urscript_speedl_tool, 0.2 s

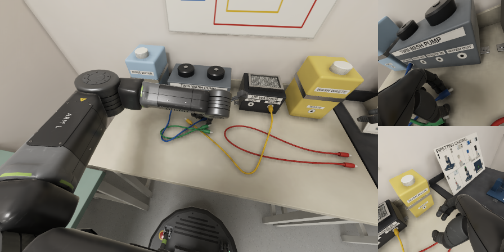R 438 272 222, -31 76 56, 93 13 34, 29, tips 15 25 124, 24 69 125, 6 69 125, -10 41 66, -22 39 60. L 57 468 386, 7 100 4, 40 0 -91, 30, tips 15 -25 124, 23 -69 125, 6 -71 125, -10 -40 66, -21 -39 59. Base. Head 12 46. Camera 483, -2 80 60, 100 3 0

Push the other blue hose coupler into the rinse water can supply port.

speedl(in_tool([0.000, 0.000, 0.000, 0.00, 0.00, 0.00]), a=5) # right
rq_move(178) # right
set_thumb([0.000, 0.000, 0.000]) # right
set_index([0.000, 0.000, 0.000]) # right
set_middle([0.000, 0.000, 0.000]) # right
set_ring([0.000, 0.000, 0.000]) # right
set_little([0.000, 0.000, 0.000]) # right
speedl(in_tool([-0.010, -0.003, 0.004, 0.00, 0.00, 0.00]), a=5) # left
rq_move(173) # left
set_thumb([0.000, 0.000, 0.000]) # left
set_index([0.000, 0.000, 0.000]) # left
set_middle([0.000, 0.000, 0.000]) # left
set_ring([0.000, 0.000, 0.000]) # left
set_little([0.000, 0.000, 0.000]) # left
set_base([0.000, 0.000, 0.00])
set_head([0.00, 0.00])
